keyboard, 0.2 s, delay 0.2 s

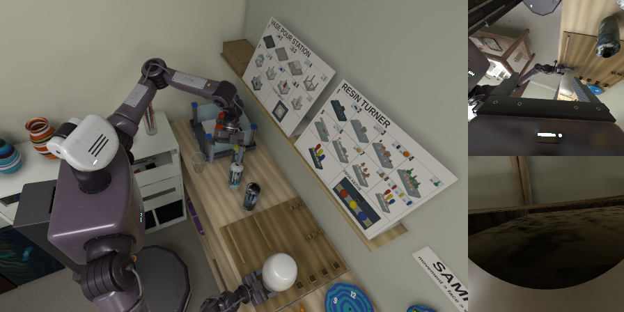R 270 1146 279, 89 16 44, -44 0 90, 79. L 40 807 623, -9 77 -63, 91 32 27, 110. Base. Camera 1174, 7 78 63, 100 -9 0

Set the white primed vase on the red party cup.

R> a5 r22 w4 e1 x10
